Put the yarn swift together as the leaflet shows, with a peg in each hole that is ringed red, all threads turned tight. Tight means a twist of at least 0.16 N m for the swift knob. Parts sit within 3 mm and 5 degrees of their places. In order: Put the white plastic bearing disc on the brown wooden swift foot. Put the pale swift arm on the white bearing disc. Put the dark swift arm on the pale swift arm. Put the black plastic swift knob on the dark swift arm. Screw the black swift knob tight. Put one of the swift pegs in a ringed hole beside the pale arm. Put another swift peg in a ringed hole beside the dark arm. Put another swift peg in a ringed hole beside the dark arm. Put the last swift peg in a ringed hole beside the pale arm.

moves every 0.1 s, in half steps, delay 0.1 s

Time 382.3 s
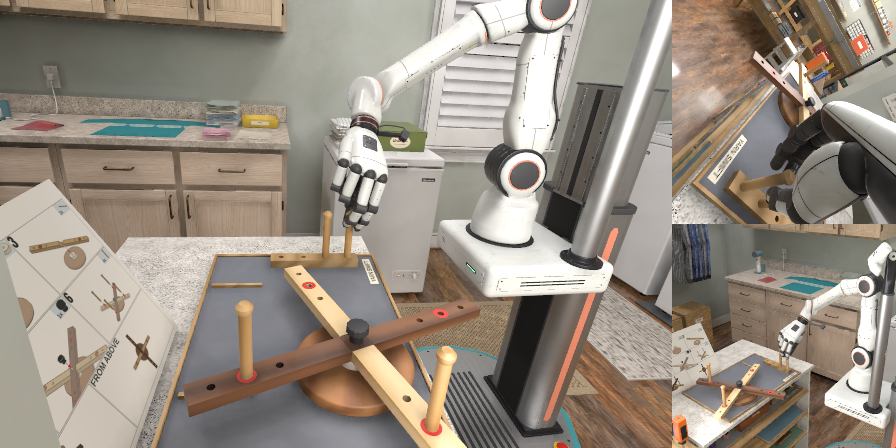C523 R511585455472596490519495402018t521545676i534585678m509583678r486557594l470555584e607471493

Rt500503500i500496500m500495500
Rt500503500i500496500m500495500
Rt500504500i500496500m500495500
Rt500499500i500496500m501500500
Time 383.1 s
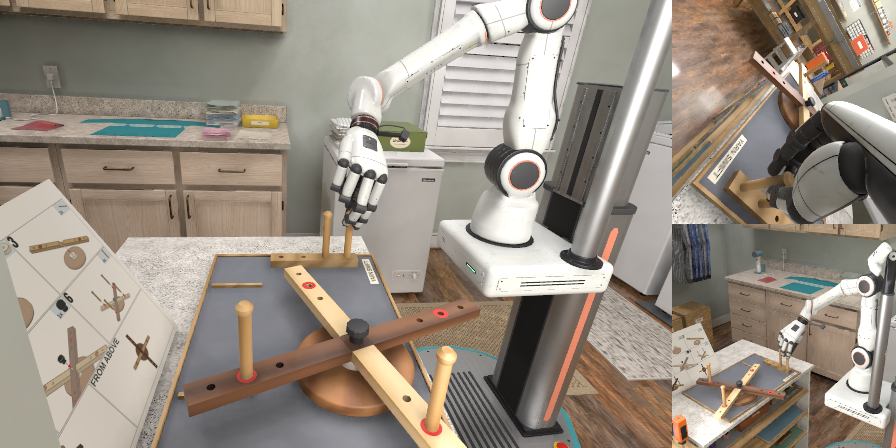C523 R511585455472596490519495402010t521546677i534576678m509579678r486557594l470555584e607471493

Rt502521494i498494497m499490496r500500496l501500496
R498498501t501517495m499492496r500500496l501501496
Rt501518494i498492496m499491495r500500496l501501496
Rt501520493i497490496m500489494r500500496l501501496
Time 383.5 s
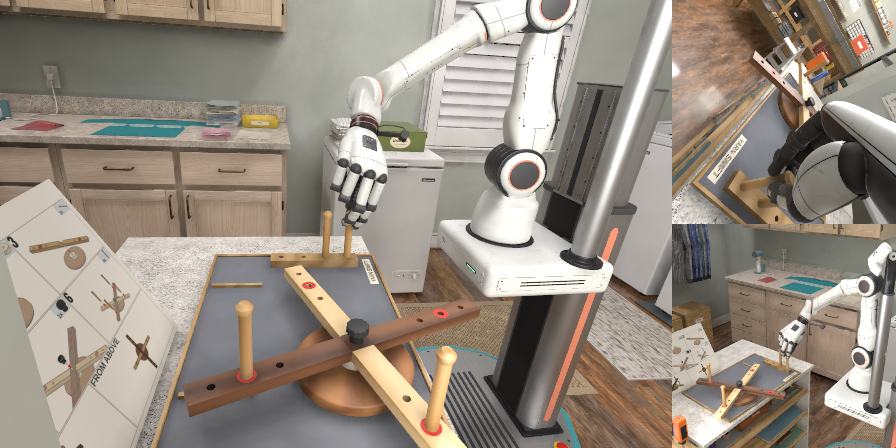C523 R510585455472596490519495402005t522551676i534575677m508578678r486557589l470556580e606471493

Ri498491496r500501496
Rt501520493m499488494r500501496l500501497
Rr500501496l500501497
hold
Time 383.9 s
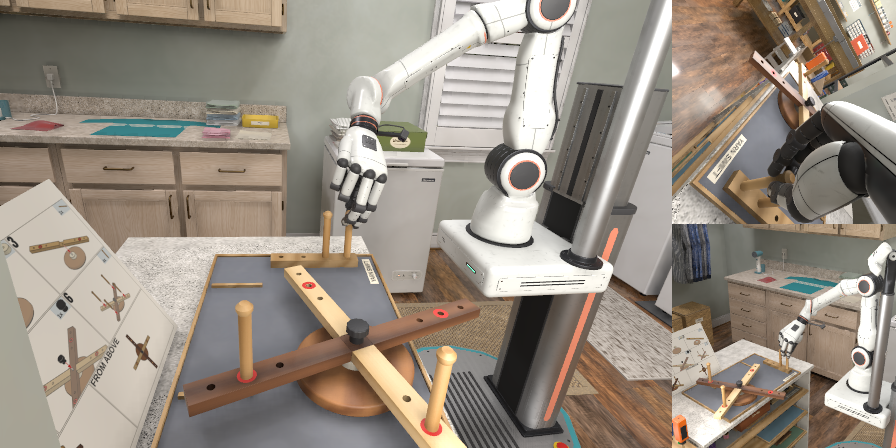C523 R511585455472596490519495402003t522551676i534574677m508578677r486558584l470558576e606471493

Rr500501496l500501497
hold
hold
Rt500520493m500487494r499502499l500501499
hold
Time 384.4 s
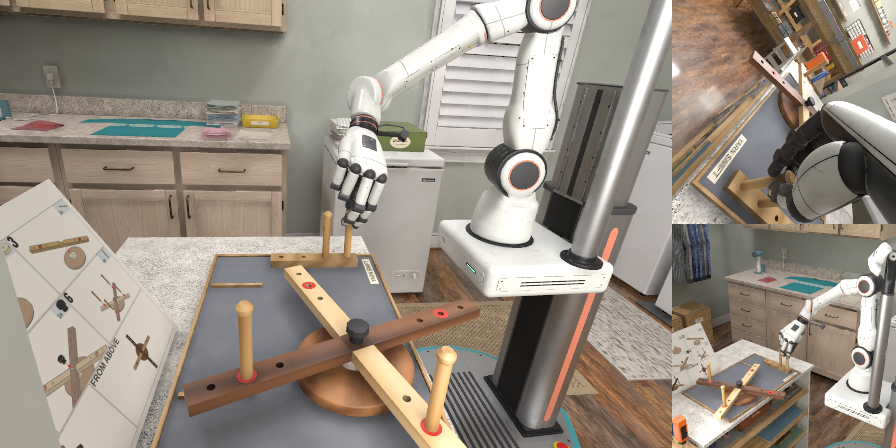C523 R511585455472596490519495402003t522552676i534574677m508578677r486559580l469559573e606471493

Rt500521493i497491497r499502499
hold
hold
hold
R501492502
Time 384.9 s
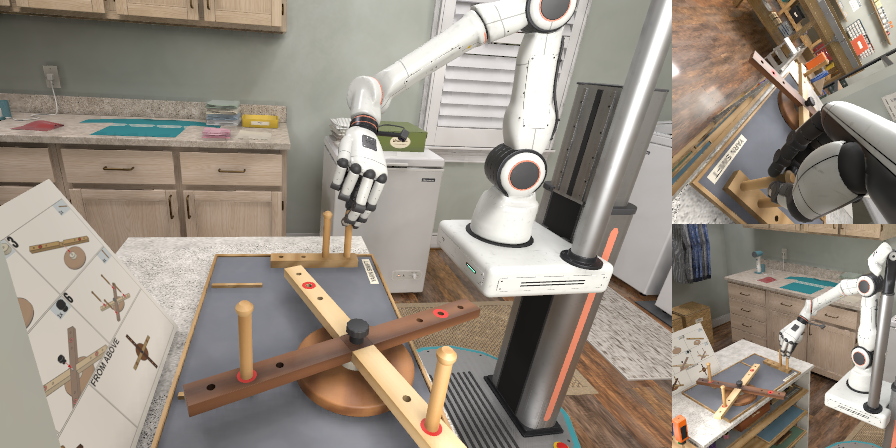C523 R511585455473596490519495402004t522551676i533574677m508578678r486561580l469559572e606471493

R501480502
R502468499
R506458494500498500500
R517456479501494502500
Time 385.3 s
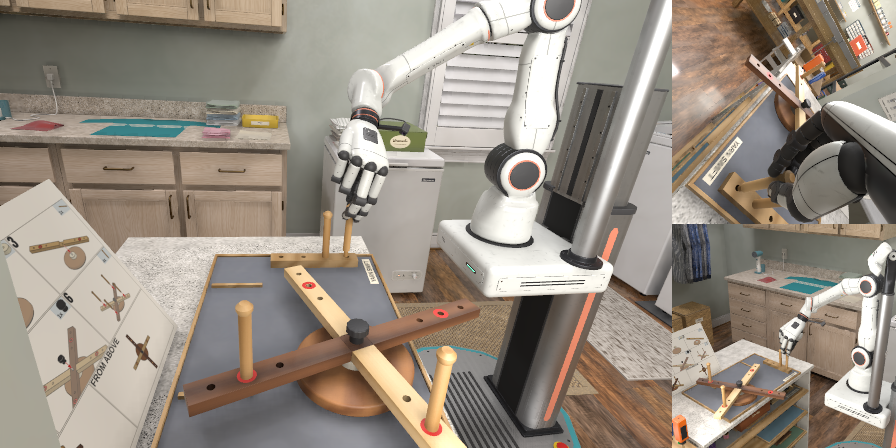C523 R511579454472596490520495402003t522551676i533574677m508578678r486561580l469559572e610471493

R534462456501490502500t500523491m499485492
R547468436499486503500
R553468424498484504500t500525491i498490496
R559468418498482504500t500527489i497488495m500483491
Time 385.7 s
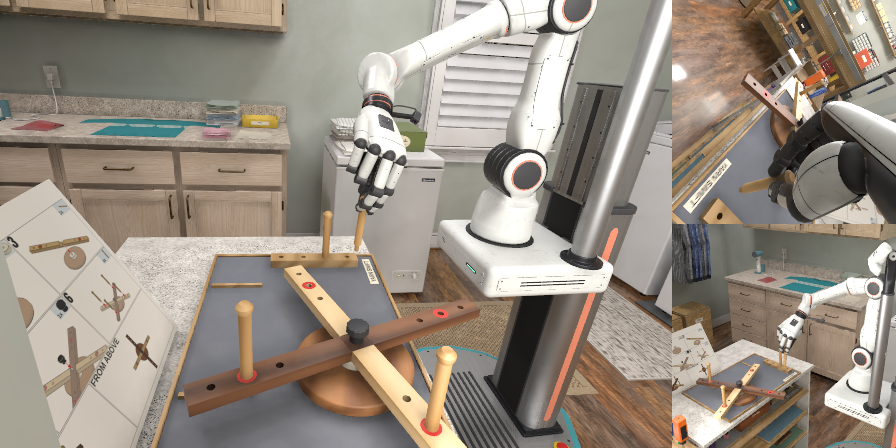C523 R520571441471595488529496404003t522552676i533574677m508577678r486561580l469559572e620472494

R559468418498482504500t500528489
R559468418498482504500
R558468421498482504500
R560466420498480504500
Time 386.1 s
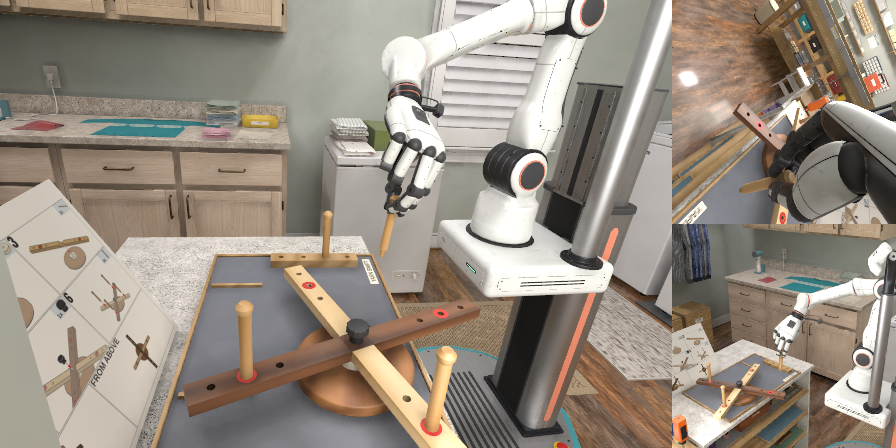C523 R531565425469594485540498408003t522552676i533574677m509578678r486561580l469559572e625472497

R560466420497480502500
R559468418497482502500
R559468418498482504500
R554484426495482503500
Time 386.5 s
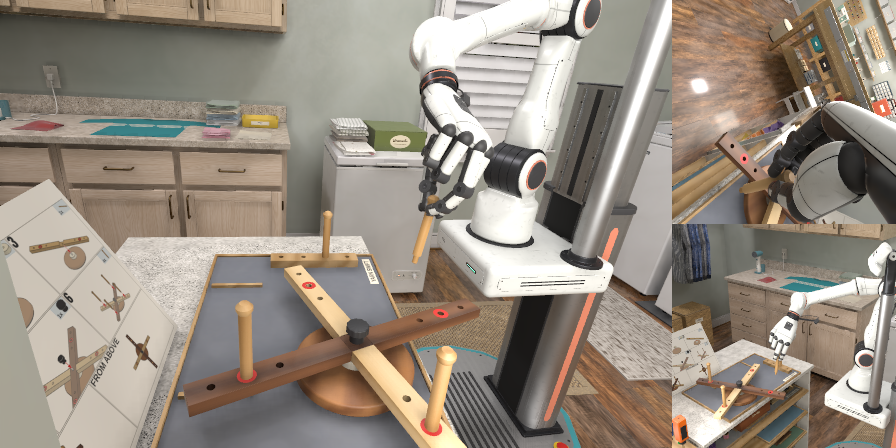C523 R545557404468593481553501415003t522552676i533574677m509578678r486561580l469559572e625473503

R547508433495484503500
R533534452496488501500
R517548475
R506550491497498499500
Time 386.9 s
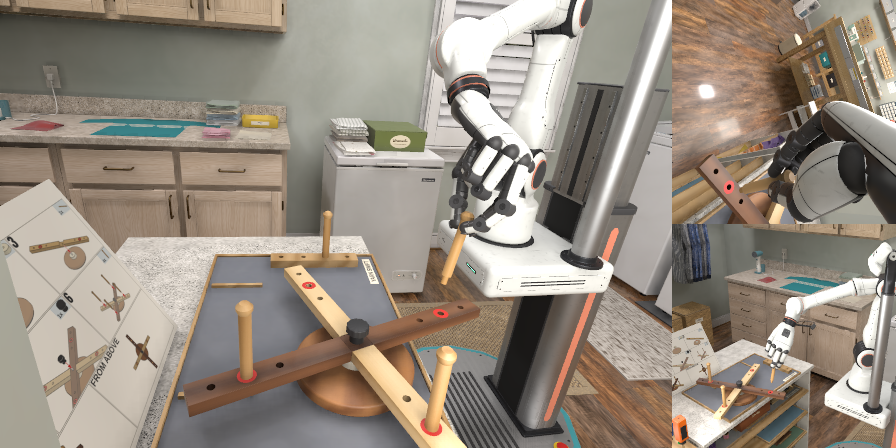C523 R552563393468592478560501420003t522552676i533574677m509578678r486561580l469559572e620472501

R503538501
R501522504
hold
Rt499522492i498493497m498485492r500501499
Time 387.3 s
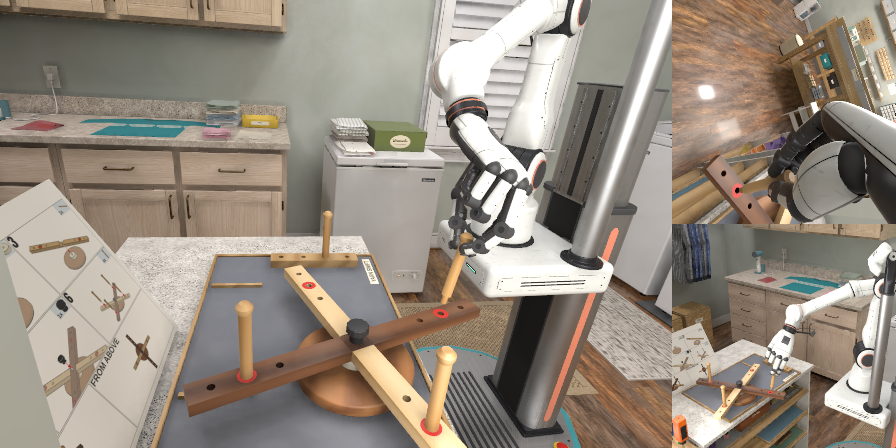C523 R552568393468592477560501420003t522552676i533574677m509578678r486561580l469559572e619472500

Rt498519493i499494497m499486493
hold
R501504502498498501500i498494498
R499510503495498503500
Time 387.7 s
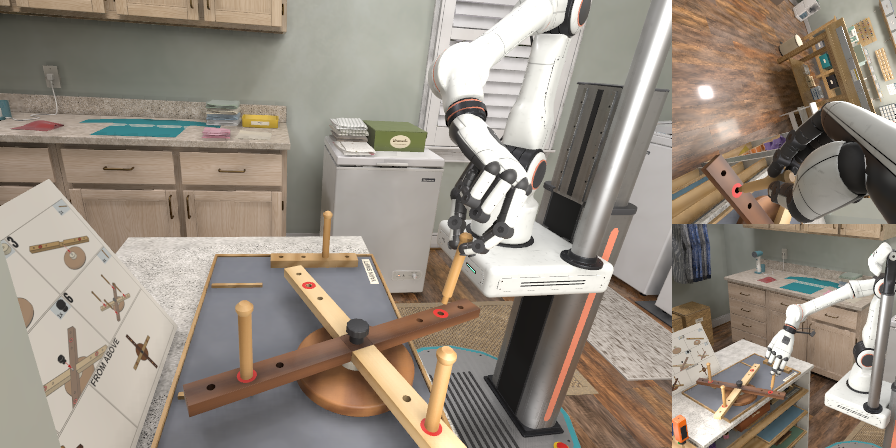C523 R553569393468592476561500421003t522551676i534574677m509578678r486561579l469559572e619472500

R498516504493500504500
R499516503492500503500
R501514502494500502500
R501510502497500502500
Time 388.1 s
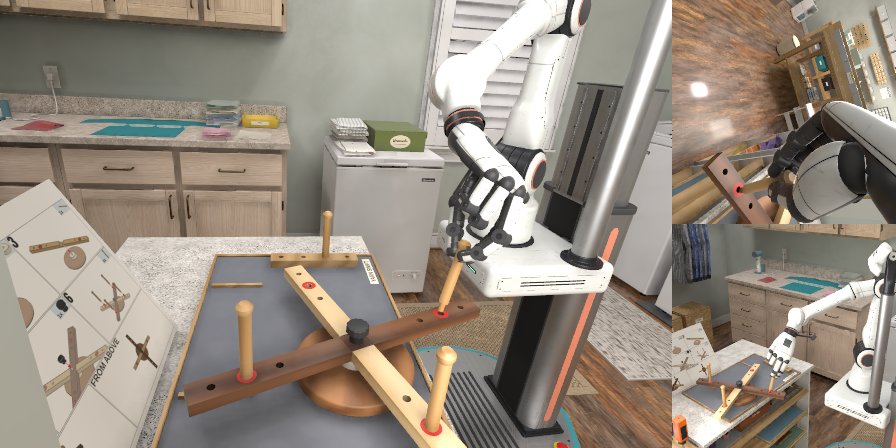C523 R552572393466590472561498421004t522551676i533574677m509578678r486561579l469559572e619472500

R502506503
R503504505
R503502505
R506502506
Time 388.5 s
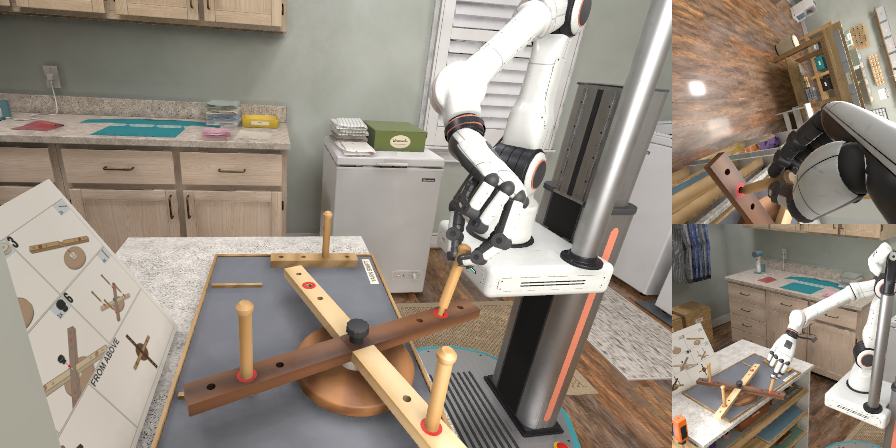C523 R553573393465589472561498421004t522551676i533574677m509578678r486561579l469559572e620472500

R498500501503500493500
R483496492508500483500
R470494484514500477500t498521492m498485492
R465496483516500473500
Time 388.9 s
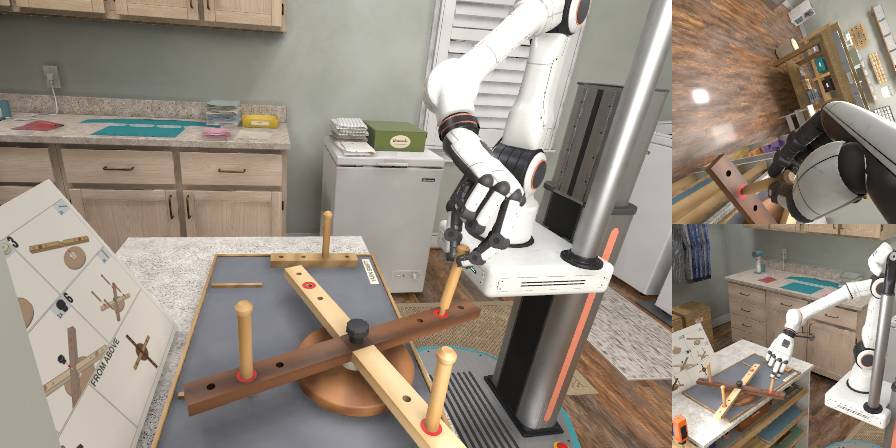C523 R551573392473593475561496421004t522551676i533574677m509578678r486561579l469559572e617471497

R472498487513500480500t499524491i498492497m499484491
R485500495506500491500t500527489i498491496m499482490
R498500501t500529489i498490496
Rt499526491i498492497m499483491
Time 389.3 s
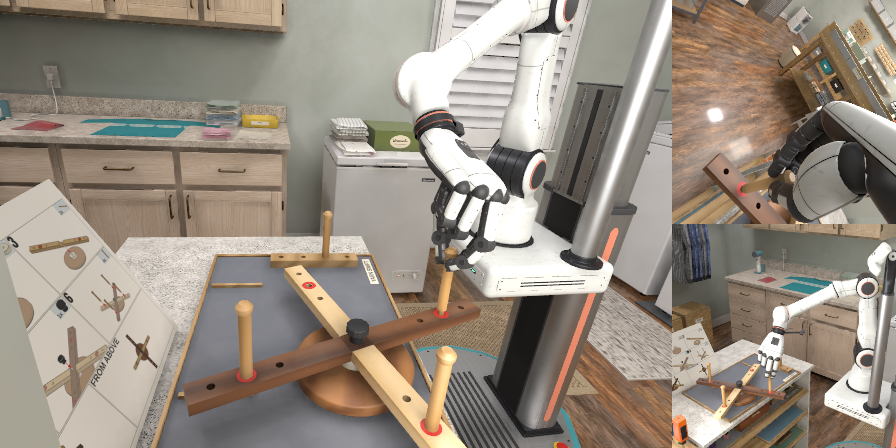C523 R547574390485597482560495420002t521552675i533574677m507577677r486561579l469559572e606472487

Rt498518494i499496498m501486493
hold
Rm500485492
R499502503
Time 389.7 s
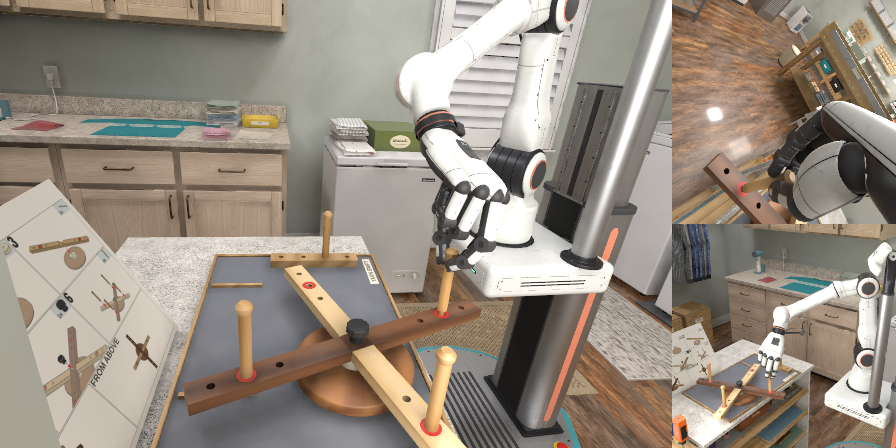C523 R547574390484597482560495420003t521552676i534574677m508578678r486561579l469559572e606472488

R499506503
R501510502
R501510502
R501508502
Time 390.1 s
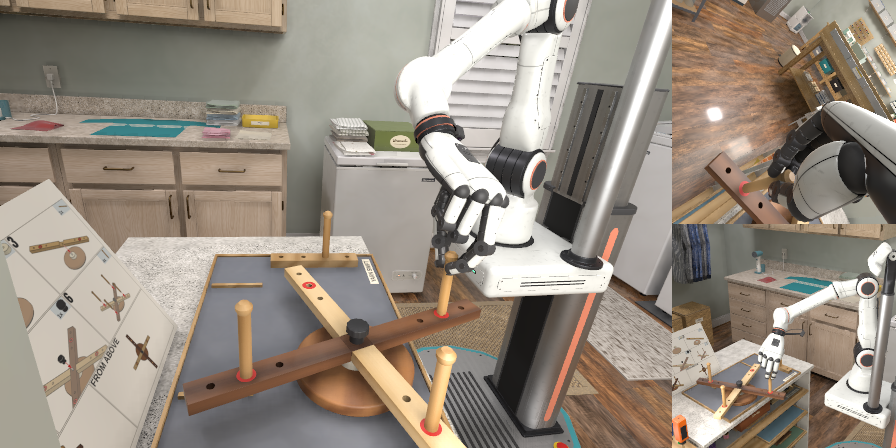C523 R547576390484597482560495420003t521552676i534574677m509578678r486561579l469559572e605472487

R499502503
hold
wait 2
Rt499514495i499497499m499488494
Rt499505499i500499500m500496498
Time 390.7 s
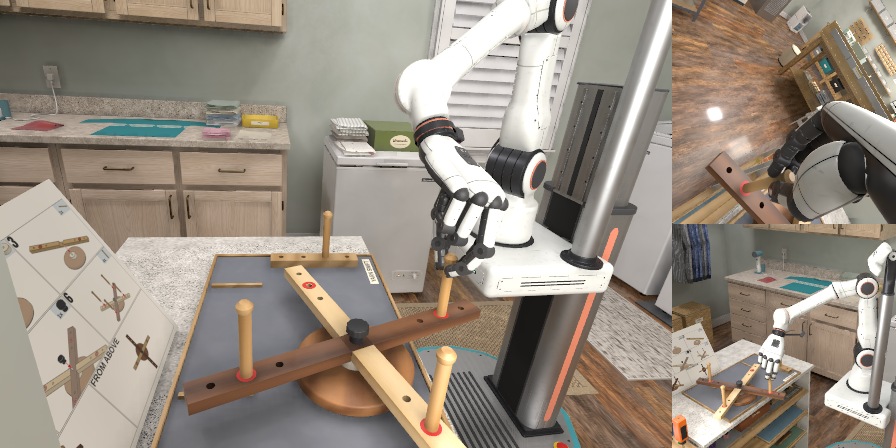C523 R547576390484597482560495420003t521552676i534574677m509578678r486561579l469559572e605472487

Rt500499500i500501500m500501500
Rt500499500i500501500m500501500
Rt500499500i500502500m500502500
Rt500498500i500503500
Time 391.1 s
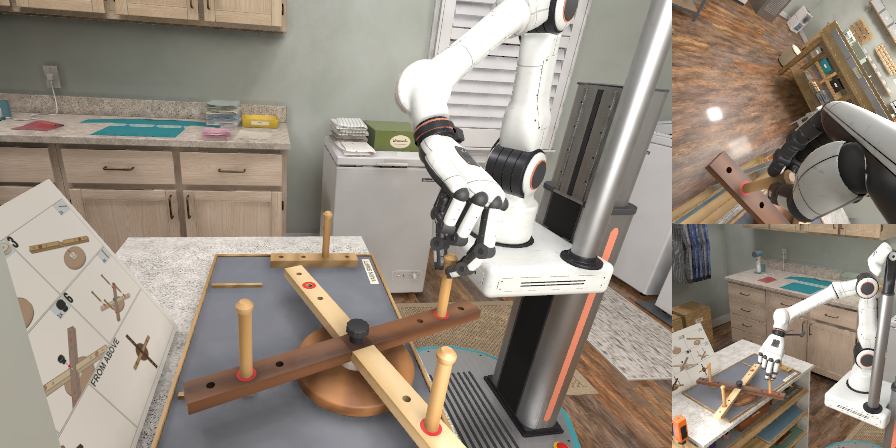C523 R547576390484597482560495420008t521549676i534576677m509581678r486561579l469559572e605472487

Rt500495499i500508500m500507499r500499502l500499502
Rt500487500i500516501m500514499
Rt500488500i500517501m500514500r500497508l501497507
Rt500493501m500508501r500498505l501498504
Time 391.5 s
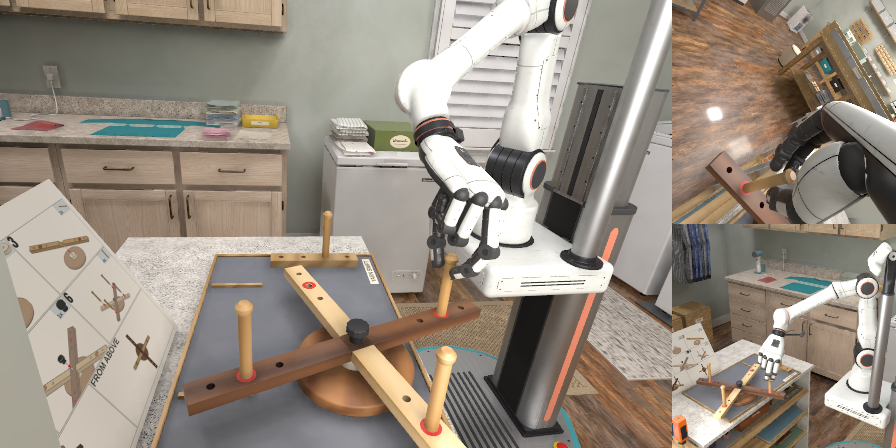C523 R547576390484597482560495420033t521538676i534591678m509594677r486560583l469558575e605472487

Rr500498509l501498508
Rr500499507
Rr500499506l501499506
hold
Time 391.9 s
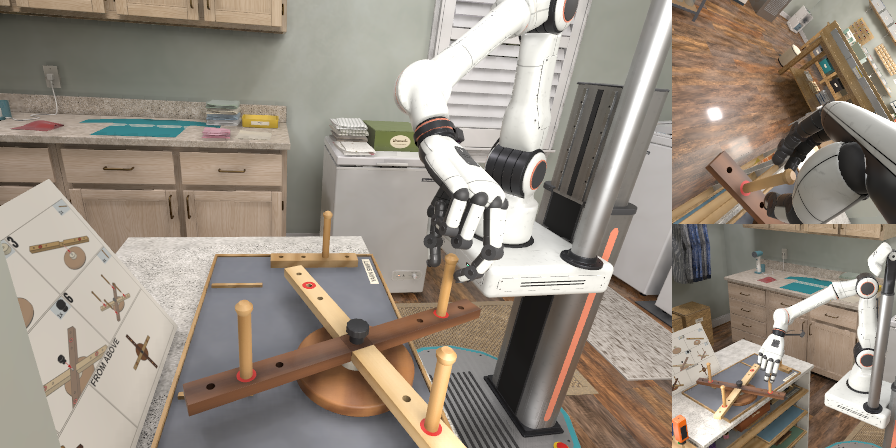C523 R547576390484597482560495420038t521537677i534596678m509596678r486557592l469555583e605472487

Rr500500501
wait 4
R501488502
R501474502
R501458504
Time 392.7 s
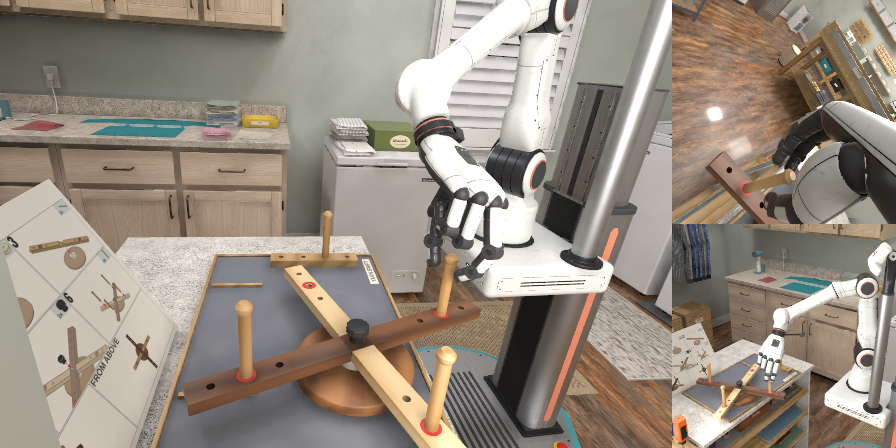C523 R547575390484597482560495420038t521537677i534596678m509596678r486557593l470555585e605472487

R497448509
R483448525500504500500
R468458542500506500500
R453484560501508502500
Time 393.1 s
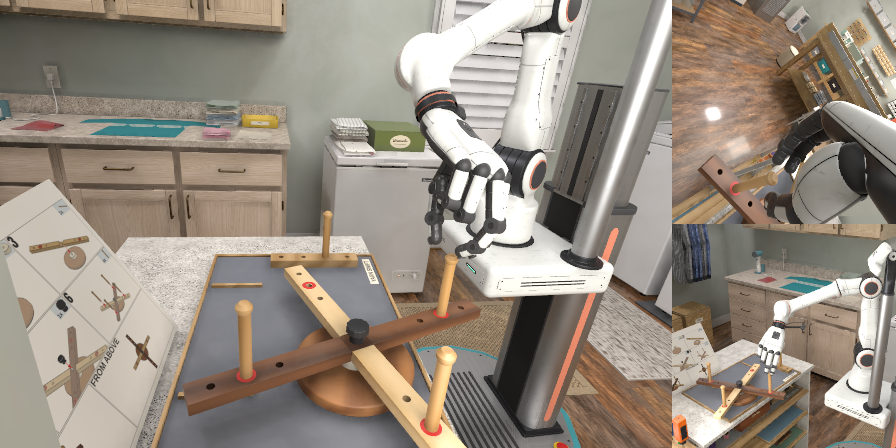C523 R545564393483597482559495419038t521537677i534596678m509596678r486557593l470555585e610471491

R441506574502510503500
R439518578501512502500
R439520578502512503500
R439520578504512502500
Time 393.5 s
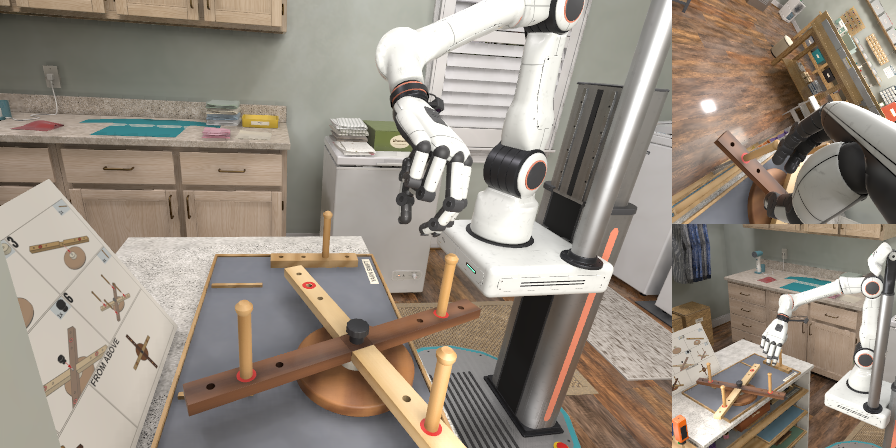C523 R532565409481597483553495415038t521537677i534596678m509596678r486557593l470555585e610471492

R439518578504512502500
R438518577503512505500
R439520578503510505500
R438520581502512503500
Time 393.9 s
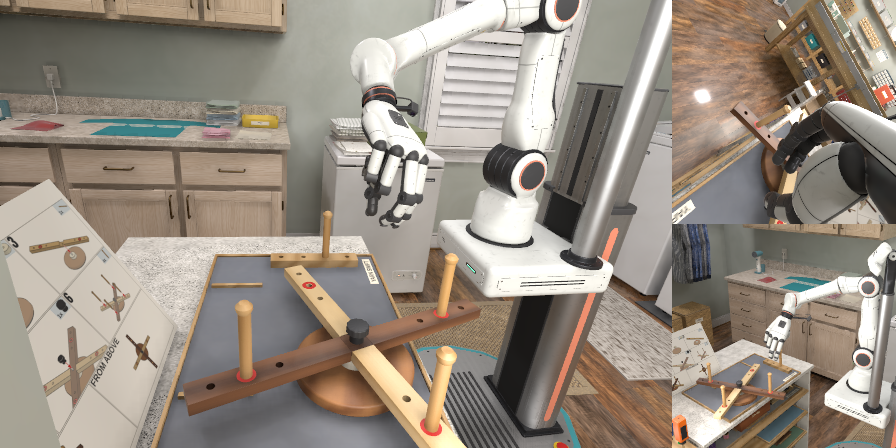C523 R519569426477596485545497411038t521537677i534596678m509596678r486557593l470555585e606471491

R439518578502512503500
R439518578505512504500
R439520578505512504500
R445524569502510503500
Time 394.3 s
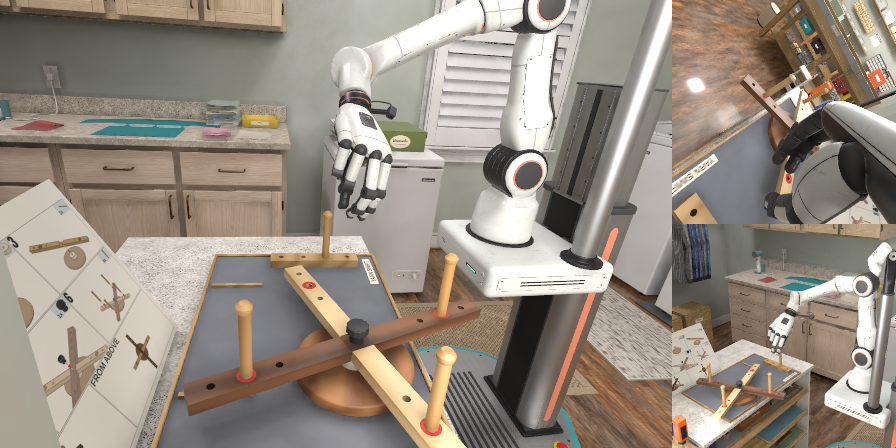C523 R506573443475596488538498407038t521537677i534596678m509596678r486557593l470555585e599472491

R457532555502508503500
R475542531
R493546512
R501538502
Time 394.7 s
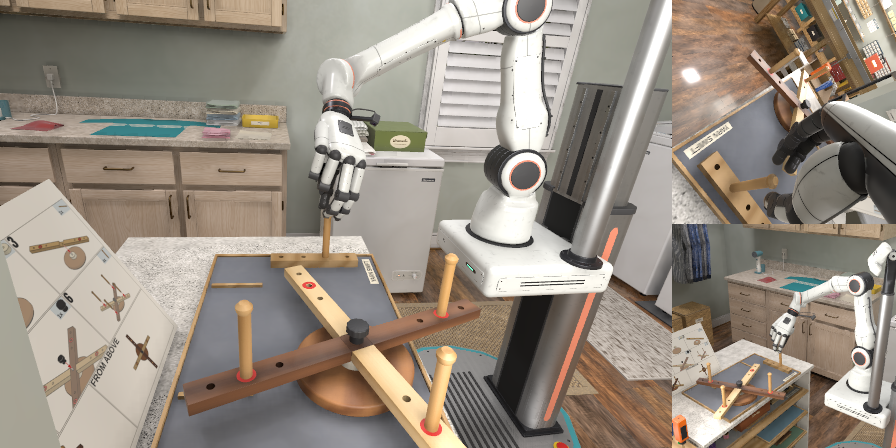C523 R498581453473596489534498406038t521537677i534596678m509596678r486557593l470555585e592473492

R501526502
R501512502
hold
hold
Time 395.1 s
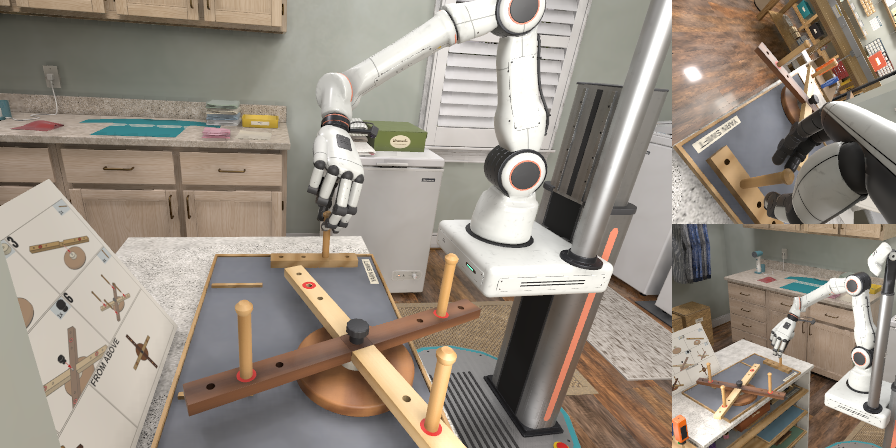C523 R498586453473596490533499406038t521537677i534596678m509596678r486557593l470555585e591474492

Rt500503500i500498500m500496500
R502500503t500506500i500496500m500494500
Ri500496500m500494500
Rt500505500i500496500m500494500
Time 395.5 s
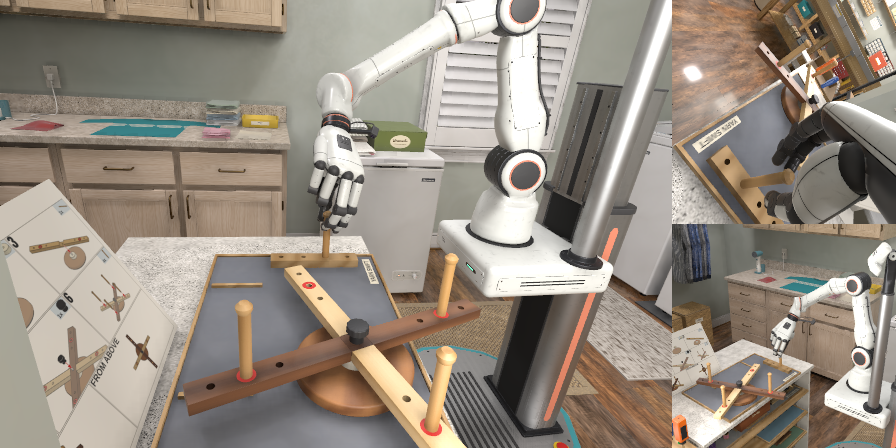C523 R498586453473596490533500406030t521541677i534593678m509591678r486557593l470555585e591474492

R503498501t500504500i500496500m500494500
Rt500504500i500496500m500494499
Rt500505500i500495500m500494499
Rt500505500i500495500m500494500
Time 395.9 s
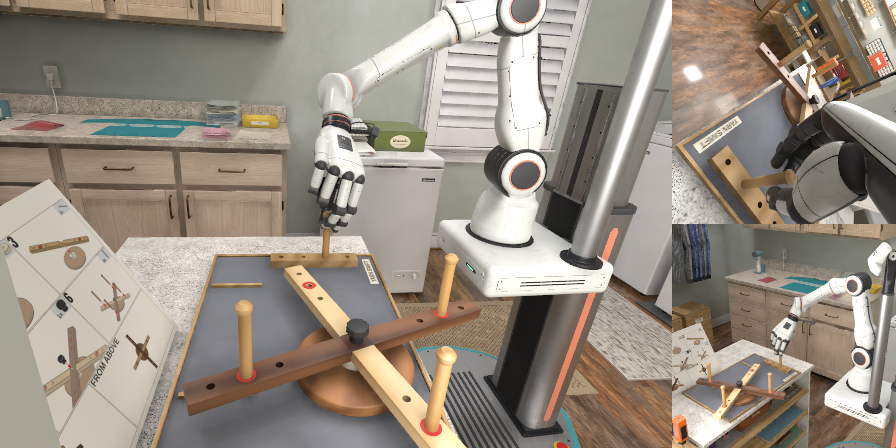C523 R498586453473596490533500406019t521546677i534588678m509584678r486557593l470555585e591474492

Rt500505500i500495500
R501498502t500505500i500495500m500495500
Rt500505500i500495500m500494500
Rt500501500i499499500m500498500
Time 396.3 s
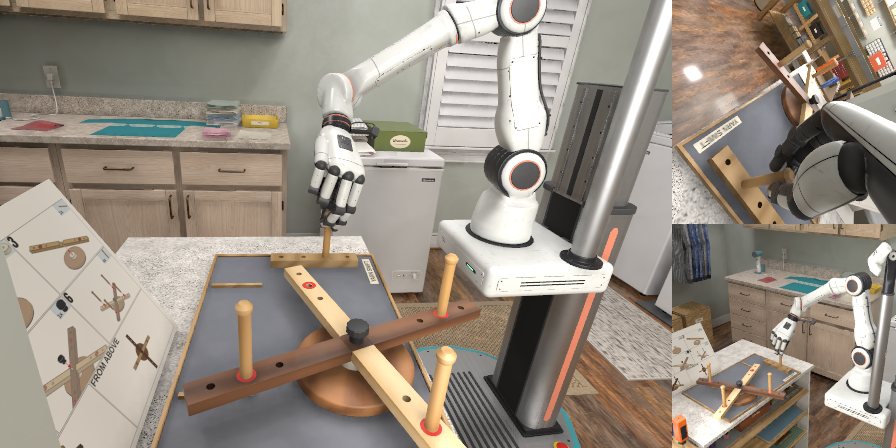C523 R498586453473596490533500406008t521551677i534582678m509578678r486557593l470555585e591474492

Rt501513496i498495498m500496497r500500498l500501498
Rt503525490i497489495m499491494r500500496l501500496
Rt504534486i497484494m499486492r500500496l501501496
Rt504531487i497483493r500500496l501501496
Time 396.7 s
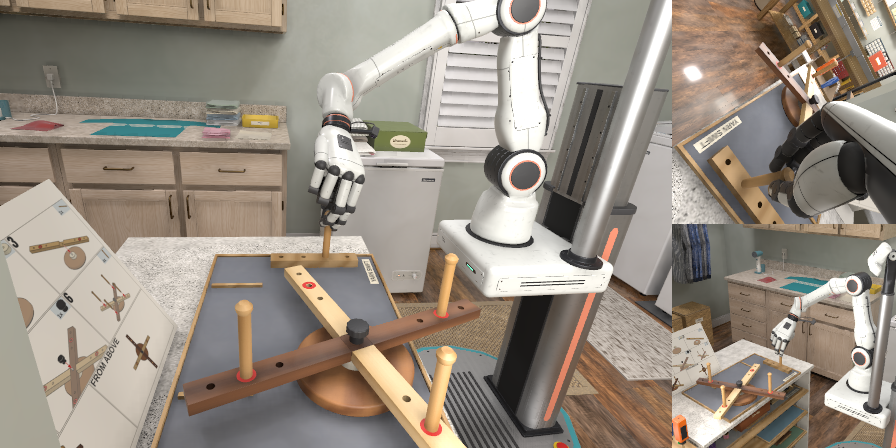C523 R498586453473596490533499406003t521555676i534583678m508575677r486557591l470556582e591474492

R501488502i496480492m499490495r500500496l501501496
R500474500i495479492m499493497r500501496
R499462498r500501496l500501497
R499458491r500501496l500501497
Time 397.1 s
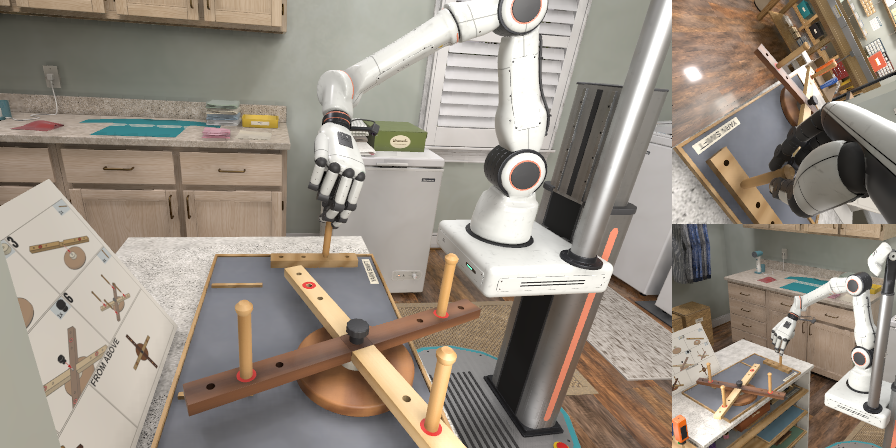C523 R498582453473596490533499406000t521557675i534584678m507571675r486558586l470557577e593473492

R495462470496496498500i496477491r499501496l500501497
R489466447493492493500t505526490i496477492m500491495r499501496l500501497
R483472427492488491500
R480472415489486490500r500502498l500501498
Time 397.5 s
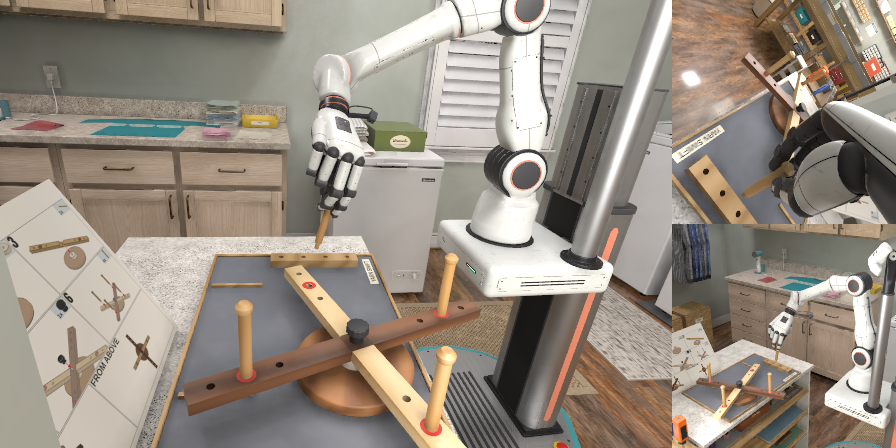C523 R496574445476596486537495407000t520559675i536583679m508570675r486559581l469558573e589474490

R481472412488486489500t506527489i494477491m500490495
R482474414489488490500
R481474417487488492500
R484476424487490492500
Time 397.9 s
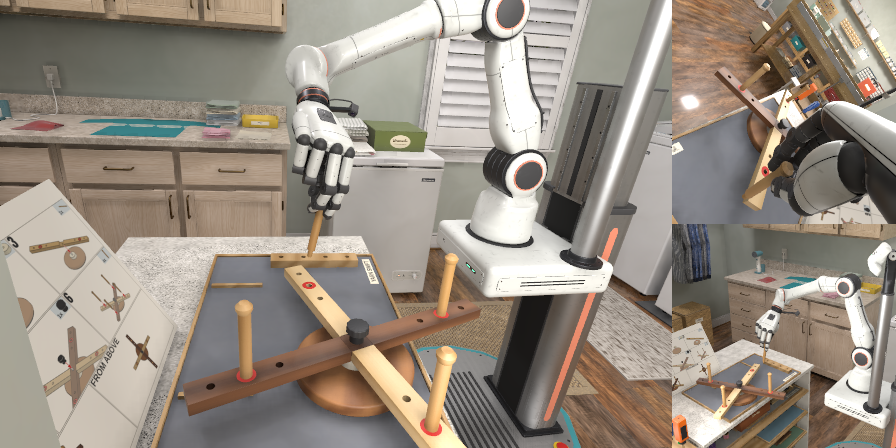C523 R492569424486596477546486412000t520558675i536583679m509570675r486560580l469559572e576479485

R487488439490492495500
R489500454491494497500
R495510474493496497500
R500516493t506527489i493476490r499501499
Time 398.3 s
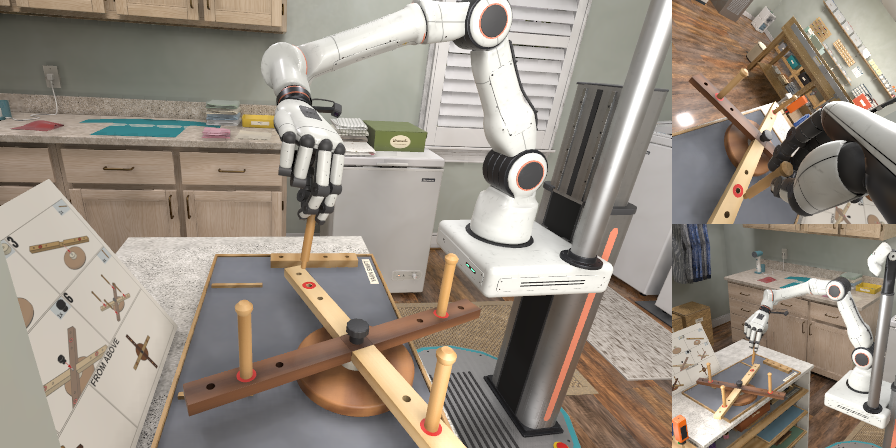C523 R489567411492595470550478416000t520558675i536583679m509570675r486560580l469559572e569483481

R501510502
hold
hold
hold
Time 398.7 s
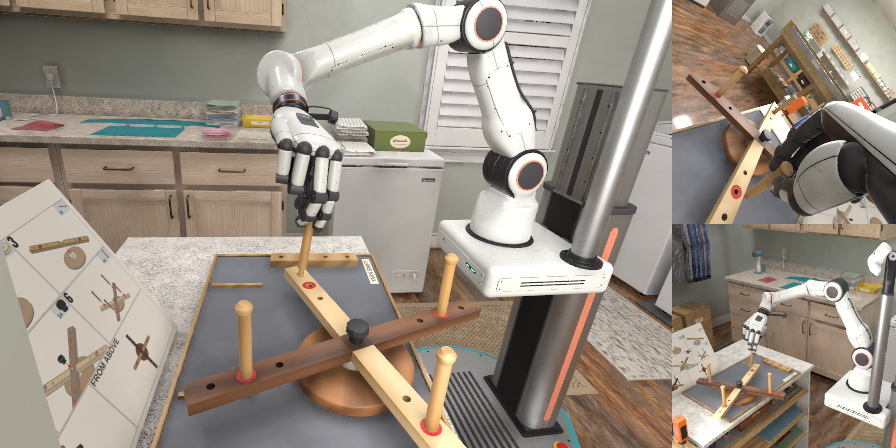C523 R489569411492595470550477417000t521558675i535584679m509569675r485561579l469559572e568483481

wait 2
R504498502
hold
Rt507528489i494474490
hold
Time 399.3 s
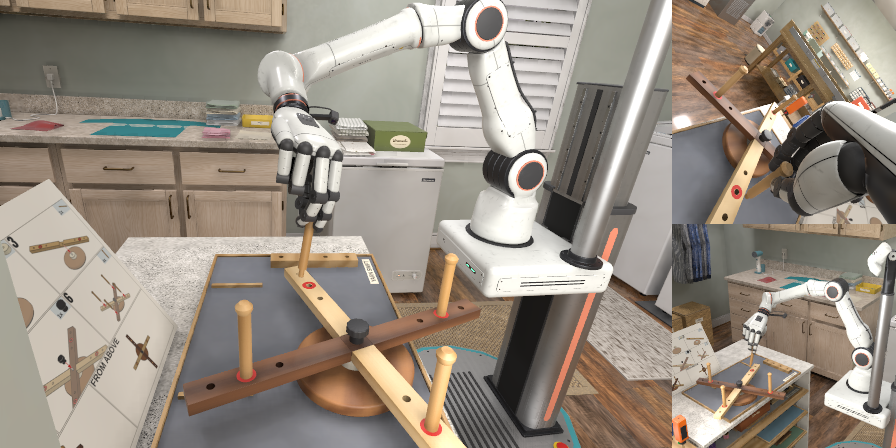C523 R489569411492595470550477417000t521558675i535584679m509569675r485561579l469559572e568483481

hold
R499500503499500496500
R498504504499498491500
R493510504498498487500
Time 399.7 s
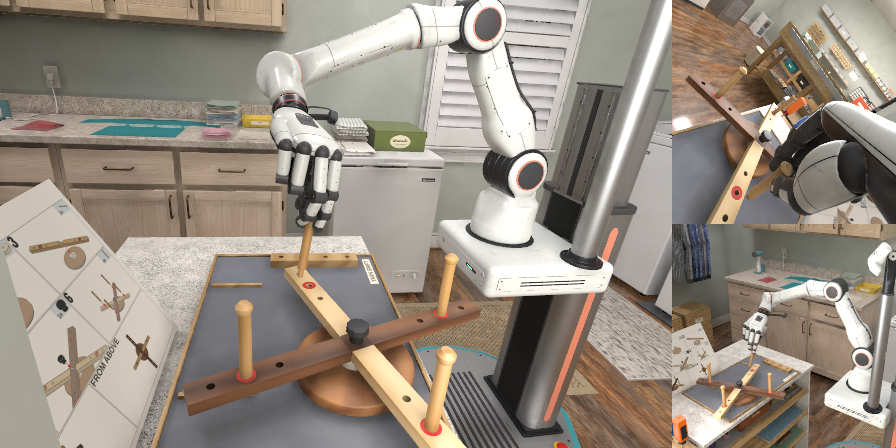C523 R489570411496595469550475417000t521558676i534584680m509569675r485561579l469559572e566484481

R491510504496498483500
R491512504496498479500
R491512504497498481500
R495510503497500485500
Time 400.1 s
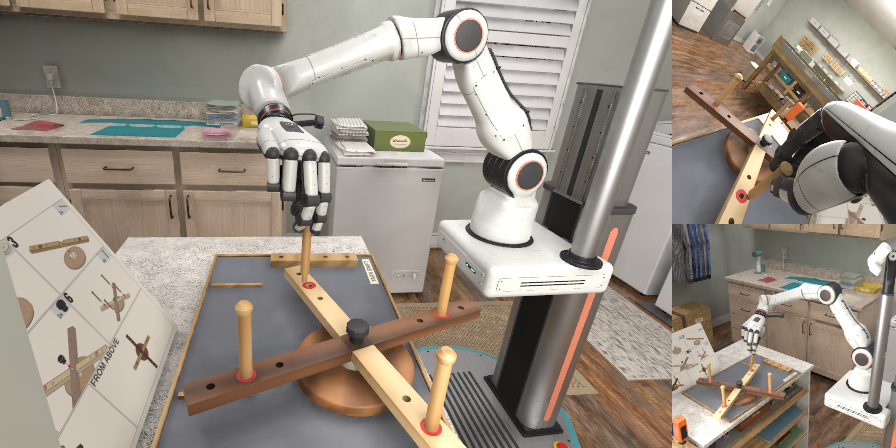C523 R487573411509594467547466418000t521558676i534584680m509569675r485561579l469559572e557491480

R497506502498500489500t507527489i495473488
R499506503
R501506502
R501504504500500500500
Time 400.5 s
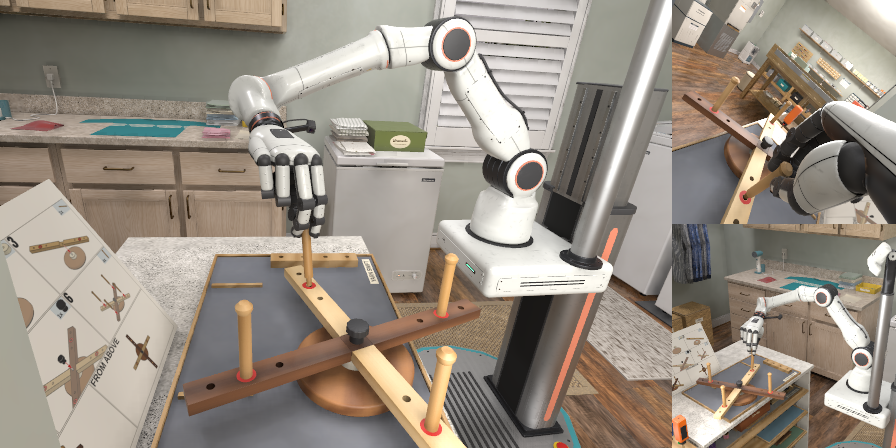C523 R487574412514593466546463419000t521558676i537582679m509569675r485561579l469559572e554493479

R499502506
R498502508
R501502504503500501500
R506498494512500507500
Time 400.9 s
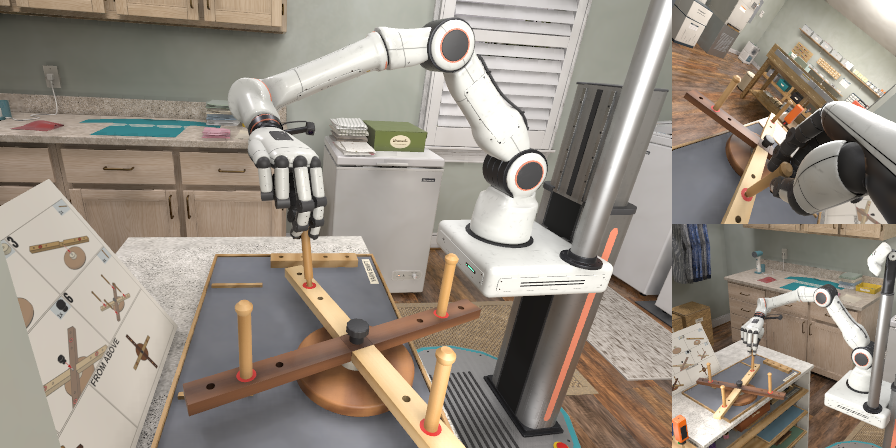C523 R486575412514593467546464419000t521558676i537582679m509569675r485561579l469559572e554494479

R515494478522500512500
R521492470526500514500
R519494471524500515500
R512496482514500510500
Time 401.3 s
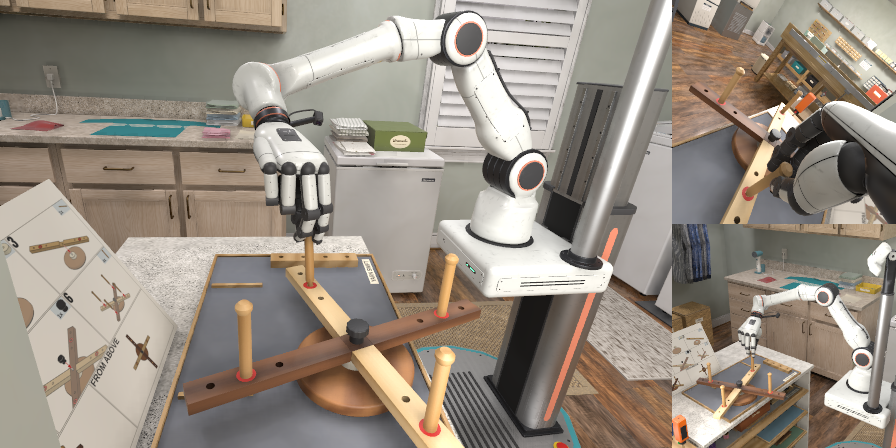C523 R488575408507598481548480414000t521558676i537582679m509569675r485561579l469559572e558491476

Rt508527489i492474489
hold
hold
hold
